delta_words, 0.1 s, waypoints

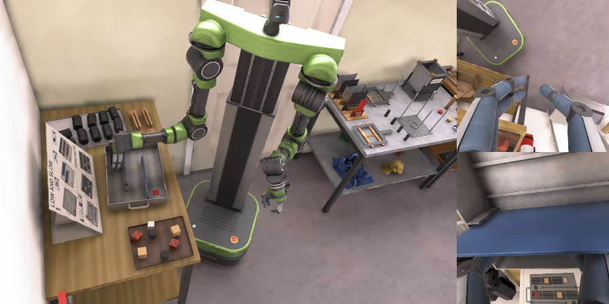R -334 1443 1119, -21 98 3, 22 8 -97, 84, tips 0 -51 145, 12 51 147, -12 51 147. L 397 1328 836, 0 100 0, 56 0 -83, 21, tips 0 20 146, 12 -18 146, -12 -19 147. Base. Camera 1484, 12 76 64, 99 -16 0

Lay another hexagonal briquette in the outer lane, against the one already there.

R right 2 up 7 near 2 tipaway 7 cw 2 tipleft 2 open 1t500499500i500501500m500501500 L right 0 cw 1 close 1i500500500m500500500 B500500500
